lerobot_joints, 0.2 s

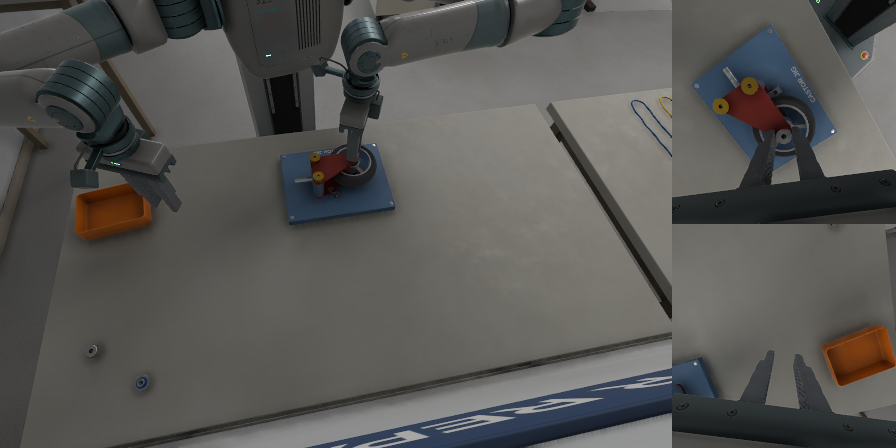R joints 97 71 -78 126 103 -103 -88, 448 -380 929, 0 0 -100, -59 -81 0, 32. L joints 105 22 -95 125 102 -83 -26, 432 37 886, 0 0 -100, -79 61 0, 27. Torso joints 563. Base. Camera 896 -216 1508, -42 20 -88, 38 92 2
{"right_j1.pos": 96.8, "right_j2.pos": 70.9, "right_j3.pos": -78.4, "right_j4.pos": 125.7, "right_j5.pos": 102.7, "right_j6.pos": -103.2, "right_j7.pos": -87.6, "right_grip.pos": 25, "left_j1.pos": 105.0, "left_j2.pos": 22.2, "left_j3.pos": -94.8, "left_j4.pos": 125.5, "left_j5.pos": 101.6, "left_j6.pos": -82.9, "left_j7.pos": -25.5, "left_grip.pos": 21, "t1.pos": 563.1, "forward.pos": 0.0, "left.pos": 0.0, "turn_left.pos": 0.0}

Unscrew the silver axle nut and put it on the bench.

{"right_j1.pos": 96.8, "right_j2.pos": 71.0, "right_j3.pos": -78.4, "right_j4.pos": 125.6, "right_j5.pos": 102.7, "right_j6.pos": -103.2, "right_j7.pos": -87.7, "right_grip.pos": 25, "left_j1.pos": 105.0, "left_j2.pos": 22.1, "left_j3.pos": -94.8, "left_j4.pos": 125.3, "left_j5.pos": 101.7, "left_j6.pos": -83.0, "left_j7.pos": -25.6, "left_grip.pos": 0, "t1.pos": 563.1, "forward.pos": 0.0, "left.pos": -0.1, "turn_left.pos": 0.0}
